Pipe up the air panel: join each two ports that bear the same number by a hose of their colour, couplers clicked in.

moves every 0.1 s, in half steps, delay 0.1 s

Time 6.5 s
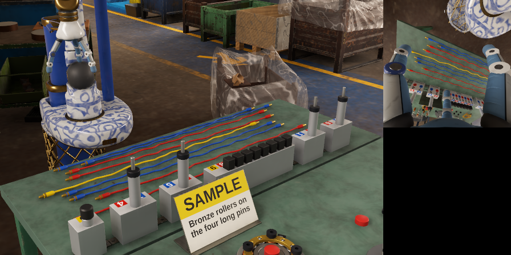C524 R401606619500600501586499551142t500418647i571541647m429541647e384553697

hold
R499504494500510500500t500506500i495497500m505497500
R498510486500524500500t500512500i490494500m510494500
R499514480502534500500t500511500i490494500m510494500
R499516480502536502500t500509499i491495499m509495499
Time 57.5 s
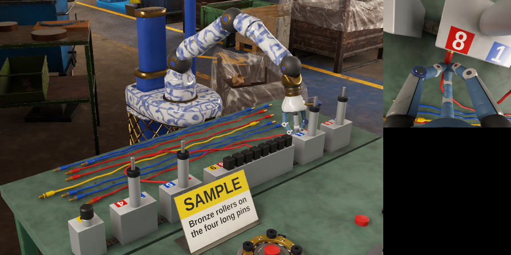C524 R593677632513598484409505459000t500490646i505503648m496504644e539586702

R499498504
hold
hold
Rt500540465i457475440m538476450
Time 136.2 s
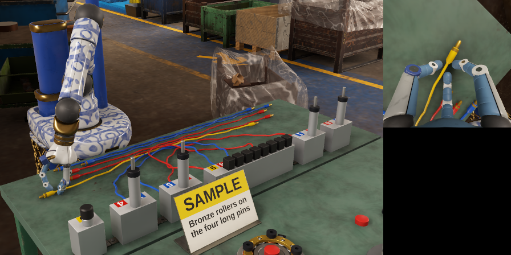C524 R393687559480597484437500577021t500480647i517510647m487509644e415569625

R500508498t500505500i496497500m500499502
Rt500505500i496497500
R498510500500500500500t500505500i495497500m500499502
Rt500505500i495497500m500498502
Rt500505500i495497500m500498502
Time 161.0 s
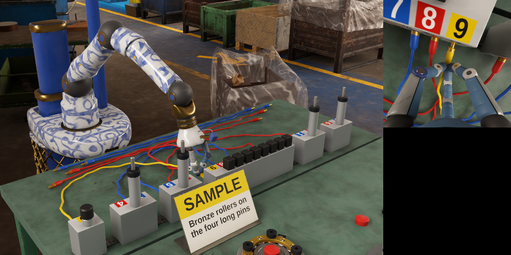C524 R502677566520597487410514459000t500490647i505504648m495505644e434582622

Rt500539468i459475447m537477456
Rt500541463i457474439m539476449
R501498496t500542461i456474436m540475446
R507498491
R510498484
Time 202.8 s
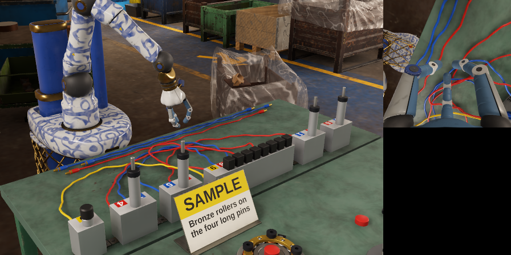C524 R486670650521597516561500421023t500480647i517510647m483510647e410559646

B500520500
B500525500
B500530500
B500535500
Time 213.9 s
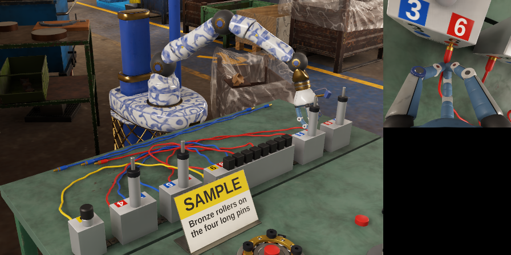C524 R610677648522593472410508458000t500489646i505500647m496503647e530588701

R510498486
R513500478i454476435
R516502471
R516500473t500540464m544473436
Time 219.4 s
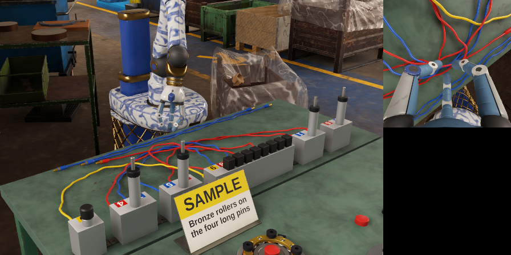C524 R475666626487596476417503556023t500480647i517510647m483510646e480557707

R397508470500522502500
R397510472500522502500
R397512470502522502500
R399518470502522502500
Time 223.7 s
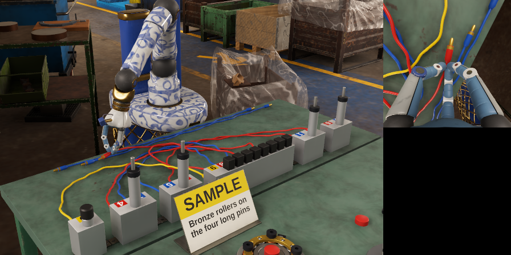C524 R429679610477597487450500587000t500489647i507504648m498505643e475571676

Rt500524486i470483475m520485483
R500500500
hold
hold
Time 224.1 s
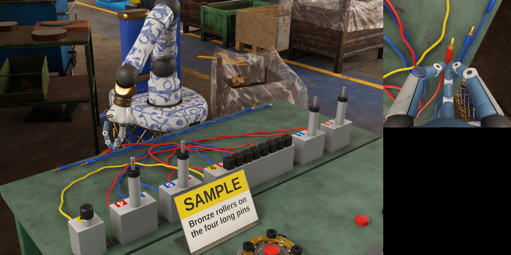C524 R430676610477597487450500587000t500489647i507504648m498505643e476570678

R518490499498490498500i470483474
R544478500498478498500
R561470501496470499500
R569470500496466499500
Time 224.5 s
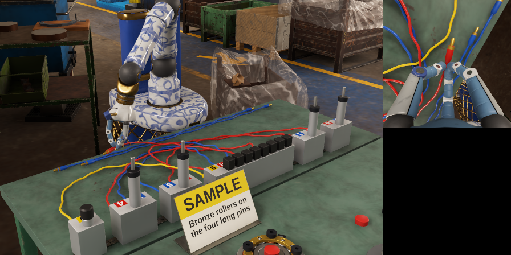C524 R433674609479597485446501584000t500489647i507504648m498505644e477568681

R570472498496466499500t500527483i467481470m523483479
R572476498497466496500t500526483i468481471m522483480
R575480499497464496500t500528482i466481469m524483478
R575484499495464497500t500527483i467481470m523483479
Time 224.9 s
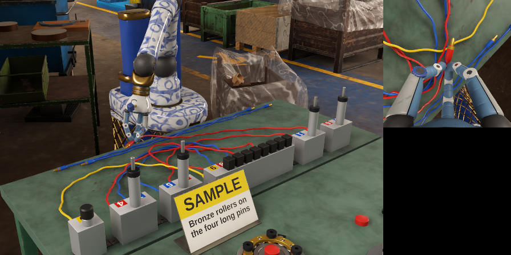C524 R448668609484596477426504568000t500489647i507504648m498505643e477563690

R574488497495466497500t500531478i463479462m527480472
R576492497497466496500t500529480i465480466m525482475
R576494497497466496500t500524485i470483474m520485483
R576496497497466496500
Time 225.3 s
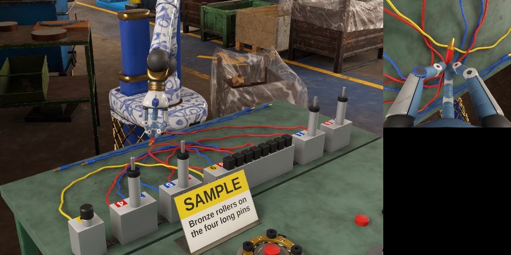C524 R468664608494596471410508542000t500489647i507504648m498505643e478560695

R576498495497464494500
R576500493497464494500
R576502491497466494500t500527483i467481470m523483479
R575504489499466494500t500530480i464479465m526481475
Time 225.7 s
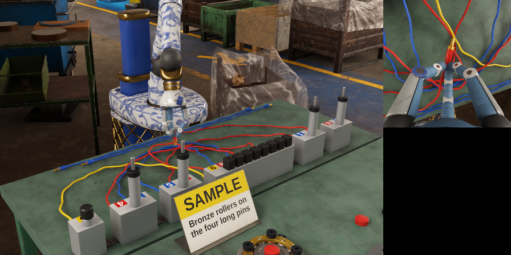C524 R483664608504595469402510519000t500489647i507504648m498505643e478560695

R573506486499466494500t500527483i467481470m523483479
R572508480499466494500t500531478i463479462m527481472
R566512468499464494500t500535474i460477455m531478466
R559518457499464494500t500538469i457475447m534477459
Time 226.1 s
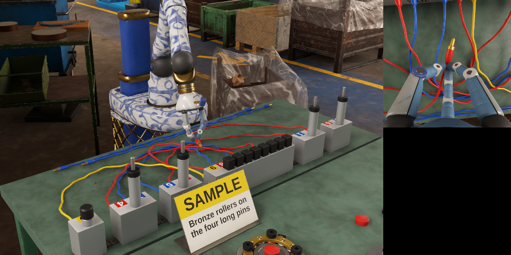C524 R502665604517594471402514490000t500489647i507504648m498505643e480563690

R552528452499468494500t500541464i455474439m536475452
R549536449499472494500t500543461i454473434m538474447
R540540452497482496500
R529540462
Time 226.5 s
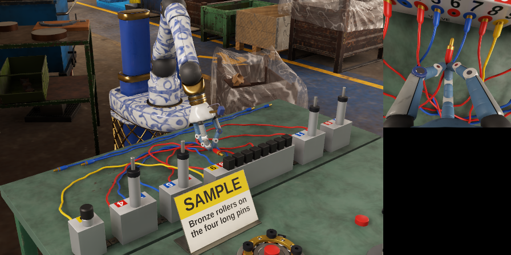C524 R514671594527593477408518466000t500489647i507504648m498505643e482572677

R517526479
R505510493t500542462i454474435m537475448
Rt500539468i456475445m535476457
Rt500534474i460477455m531479466
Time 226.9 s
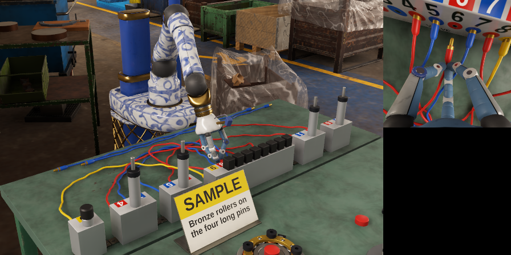C524 R519677589528593477409518463000t500489647i507504648m498505643e484577671

Rt500530480i464479465m526481475
Rt500524485i470483474m520484482
Rm520485483
R500498498
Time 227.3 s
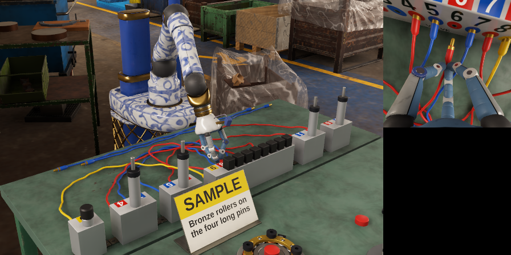C524 R518677589528593476409518463000t500489647i507504648m498505643e483577671

Rt500524485
hold
hold
R508500497500496500500
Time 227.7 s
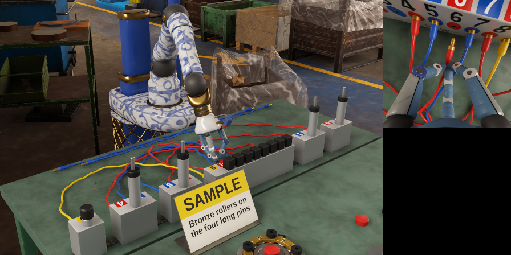C524 R518677588528593476409518463000t500489647i507504648m498505643e483577671

R515502492498494502500
R516502488
R512500486500498500500
R508498487
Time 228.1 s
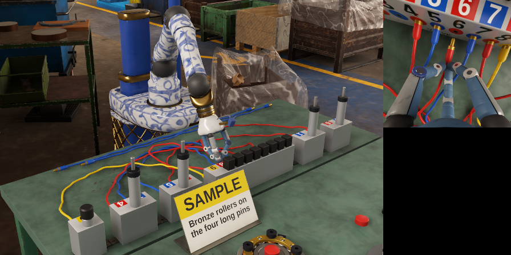C524 R521677587528593477410517461000t500489647i507504648m498505643e485579670

R508500489
R509500491
R509498491
R507500491
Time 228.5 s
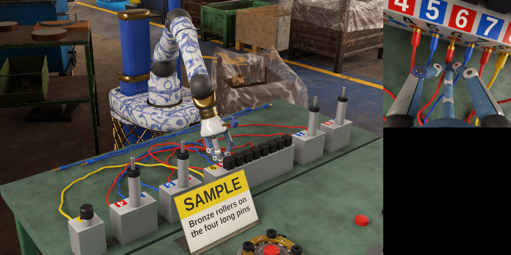C524 R523677584528593477410517460000t500489647i507504648m498505643e486581668

R509500491t500526483i468481471m522484480
Rt500530479i464479464m526481474
R505500493t500534475i460477457m530479468
Rt500537470i458475449m533477461
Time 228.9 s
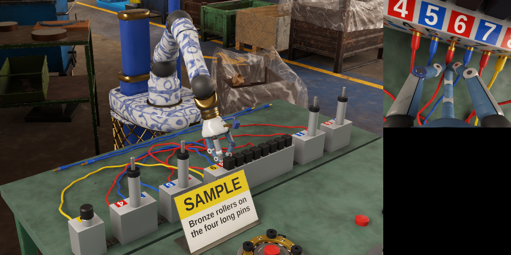C524 R524677583528593477410517460000t500489647i507504648m498505643e487582667

Rt500540466i455474442m536476454
R504498497t500543461i454473434m538474447
R507498493
R512498486
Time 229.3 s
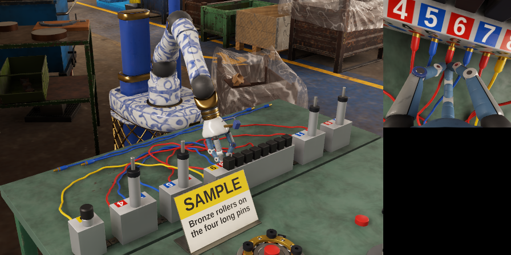C524 R524677583528593477410517460000t500489647i507504648m498505643e487582667

R518500481e502514488
R521504479
R519502479
R516500486
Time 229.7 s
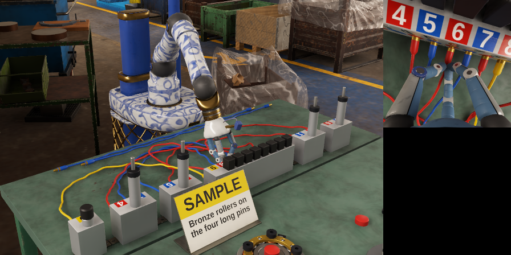C524 R525677581528593478410517461000t500489647i507504648m498505643e488585665

R516498486
R514498488
R507498495
R501500504
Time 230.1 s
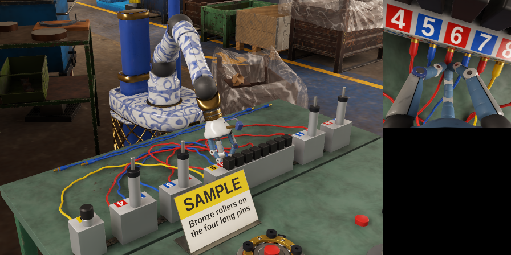C524 R525677581527594478410517461000t500490647i507504648m498505643e488585665

R499500506
R497498507
hold
hold
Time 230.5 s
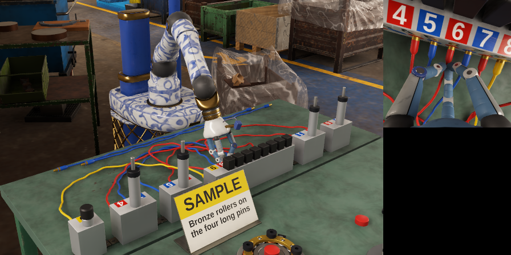C524 R525677582528593477410517460000t500489647i507504648m498505643e487583666

Rt500542462i454474435m537475448
Rt500533474i462478455m530479466
Rt500511491i485491485m507492491
R498498502t500493499i507504497m487504502
Rt500491500i511506499m484505504
Rt500490501i512507500m481506506
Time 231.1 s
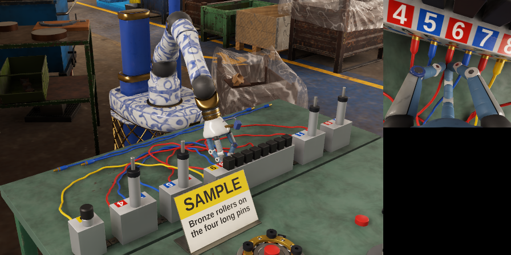C524 R525677582528593477410517460001t500488646i507504647m498505642e487583666

Rt500495501i507504501m484506505
Ri502501501m488504503
Rt500501501
Rt500501500m502499500
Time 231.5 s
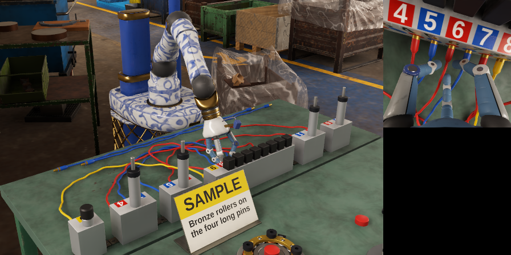C524 R525677582528593477410517460028t500479646i518510646m478511648e486583667

R500494502m506498499
R497470505m507498499
R492444511
R480428527500492502500m503499499
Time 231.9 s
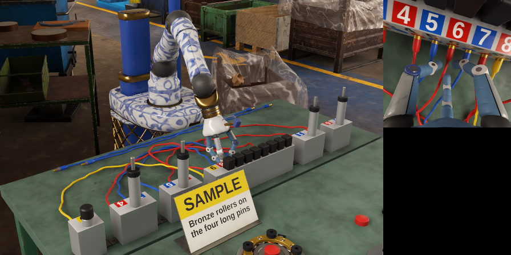C524 R524676582528593477410517460026t500480646i517510647m479511648e486581668

R468422543500482502500
R467436563500474502500
R475456580501468504500
R497478589501466504500
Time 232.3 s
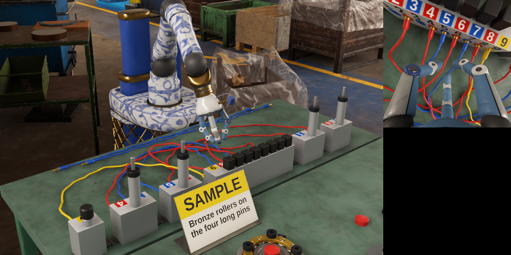C524 R519659592530593479415516450023t500480646i517510647m483510647e480571678

R518494594501466504500
R532504596501466504500
R540510595501466504500
R542512593501464504500
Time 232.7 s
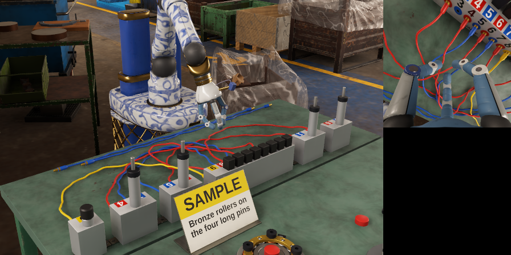C524 R520656610531594485428513432023t500480646i517510647m483510647e477562690

R542512593501464504500
R541510591501466504500
R541510591500466502500
R541512591500466502500
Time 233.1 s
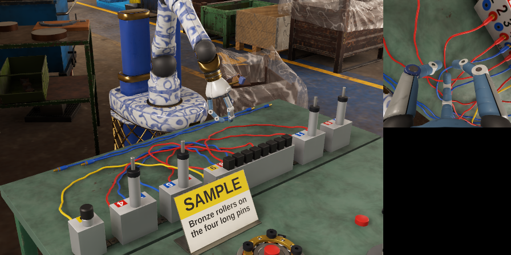C524 R530659633531595494451510414023t500480646i517510647m483510647e478559699

R541510591498466502500
R542510593498466502500
R542512593498466502500
R541512591498466502500
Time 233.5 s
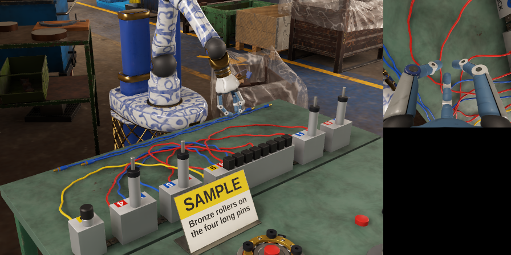C524 R538661651531595499472508404023t500480646i517510647m483510647e478556707

R541510591498466502500
R541510591498466502500
R542510593498466500500
R541510591500466500500
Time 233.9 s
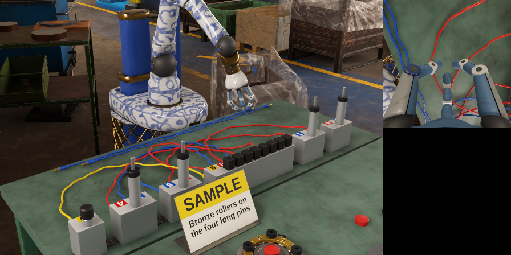C524 R547664672528596504497505400023t500480646i517510647m483510647e480555712

R539510591498466500500
R541512591498466500500
R542512593498466500500
R544512593498466498500
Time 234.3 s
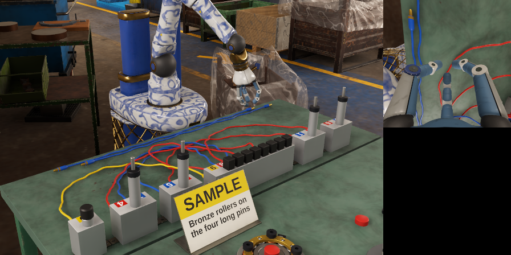C524 R557667695525596510526503404023t500480646i517510647m483510647e483556714

R542514593498466498500
R539520589498466498500
R538528585498468498500
R532532568500478500500e546520485
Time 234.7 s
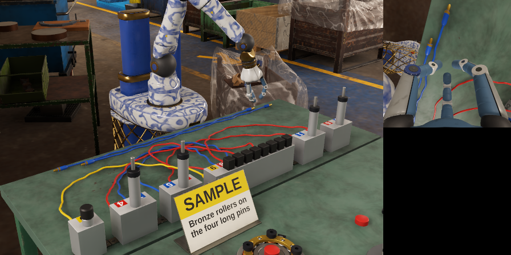C524 R565670713522597513548501412023t500480646i517510647m483510647e491557713

R521532548500486500500e540518486
R509520523
hold
R500500500
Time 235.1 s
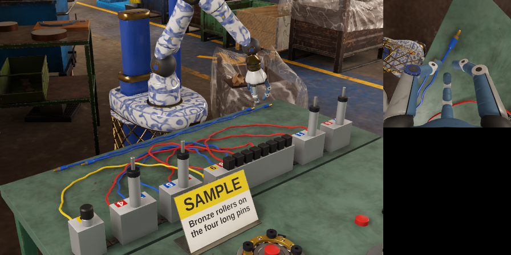C524 R571677727520597515561500421023t500480646i517510647m483510647e499561711

hold
R502502502
R509510509
R519520518
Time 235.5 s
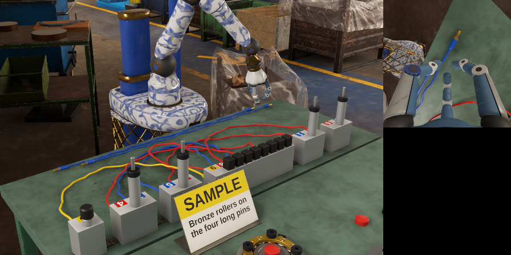C524 R572677727520597515561500420023t500480646i517510647m483510647e500561711

R521534521
R521542517
R512538510
R503528506
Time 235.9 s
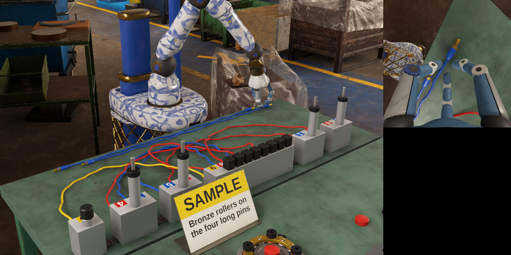C524 R576684731520597515561500420023t500480646i517510647m483510647e508565711

R498514502
R498508500
R500506500m496501502
Rm495501503
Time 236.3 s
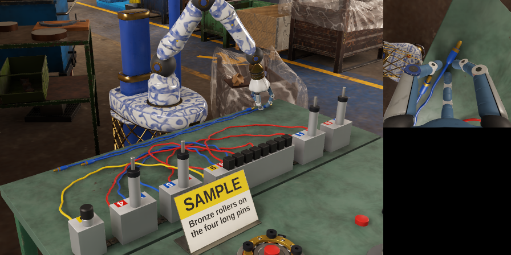C524 R576687731520597515560500420021t500480646i517510647m487509644e510566711

Rt500502501i497499500m497500503
R500506500t500504500i495497499m499499502
R500508500t500505500i495497500m500499502
R500510500t500505500i495497500m501498502
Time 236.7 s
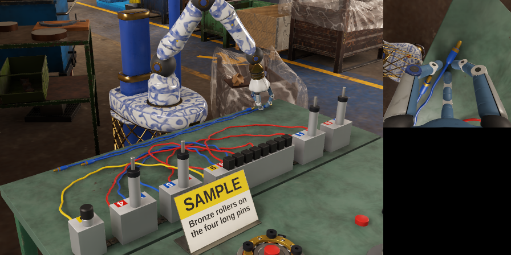C524 R576687731520597515560500420018t500482647i515509647m488508645e510566711

R500510500t500505500i496498500
Rt500504500i495497500m501498502
Rt500505500i495497499m501498501
Rt500505500i495497500m502498501
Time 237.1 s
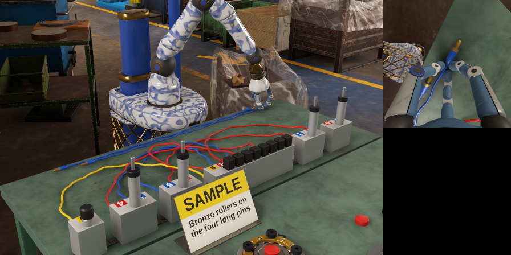C524 R576687732520597516560500420009t500486647i511506647m491507645e510567711

R502512498t500506500i495497500m502497501
Rt500507499i495496499m503497500
Rt500502499i493496499m504496500
Rt500504498i495497498m501498499
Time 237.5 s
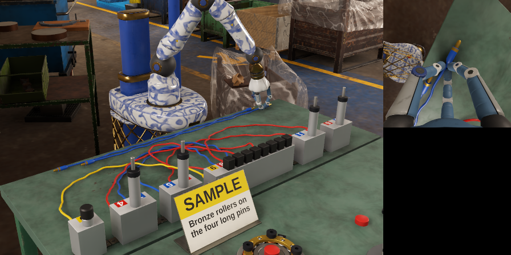C524 R576687732520597516560500420005t500487648i508505648m492506647e510566711

R504512497t500522488i475485481m521486484
R502502500t500537474i461477456m536478461
R502488498t500545460i455473433m542474441
R501466496m540475443
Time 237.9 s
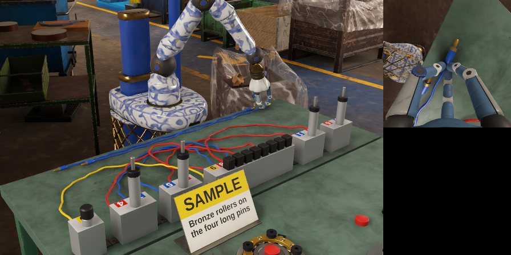C524 R576687731520597516560501420000t500489647i506504648m497504645e510567711

R503450493t500540466i457474443m537476454
R507452489t500536472i460476453m533478463
R508460487t500532478i464479462m529481471
R505476491t500526484i469482472m523484480
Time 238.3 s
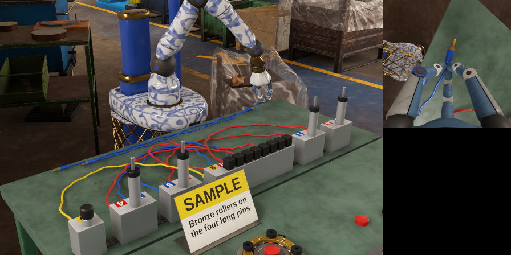C524 R577680730520597515560500420000t500489647i506504648m497504644e505563712

Rt500525485i471483474m521485481
hold
hold
Rm522485482
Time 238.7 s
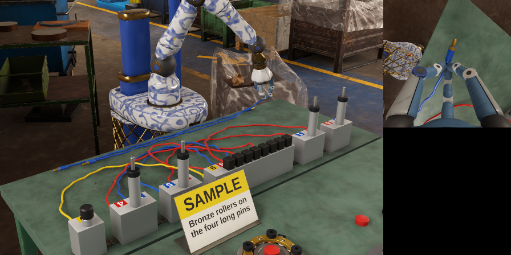C524 R578675729520597515560500420000t500489647i506504648m497504644e503563712

hold
R502502500
hold
hold
hold
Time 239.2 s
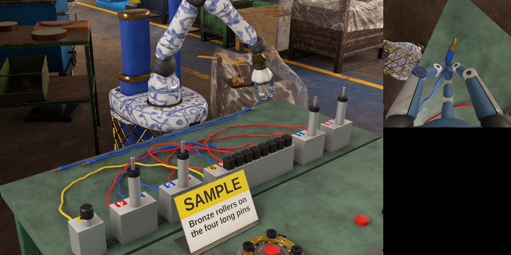C524 R578676729520597515560500420000t500489647i506504648m497504644e504563712

R508492483502516500500
R518482467502530500500
R523480462500534500500
R523482460500536500500
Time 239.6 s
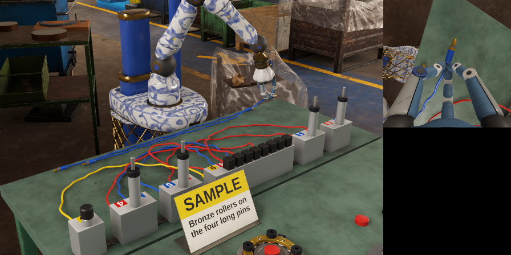C524 R581673724522597513548501412000t500489647i506504648m497504644e503562712

R523484460502536500500
R525486460502534498500
R524488458500536498500
R523490460500536500500
